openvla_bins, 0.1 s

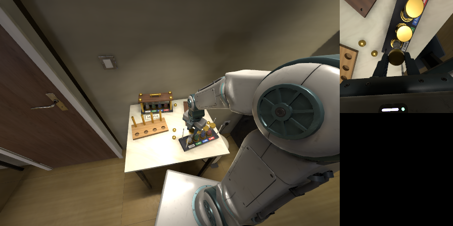R 125 96 638, 4 64 77, 73 51 -46, 35. Base. Head 13 48. Camera 693, 0 -67 -74

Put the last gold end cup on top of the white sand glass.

128 129 129 128 128 128 74 128 128 128 128 128
